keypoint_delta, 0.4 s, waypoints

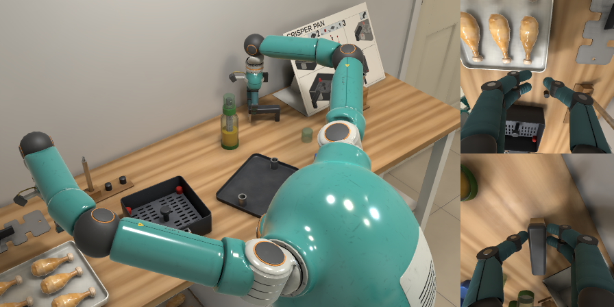R 63 1011 1511, -1 100 0, -4 0 100, 28, tips 0 -23 145, 12 22 146, -12 22 147. L -441 948 916, 0 100 -1, -59 1 80, 18, tips 0 18 146, 12 -17 146, -12 -17 146. Base. Camera 1068, -1 63 78, 100 2 0

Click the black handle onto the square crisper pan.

R501485497499500518501500482t500527487i500481493m500479491 L500500500497500503503500496t500500500i500500500 B500500500
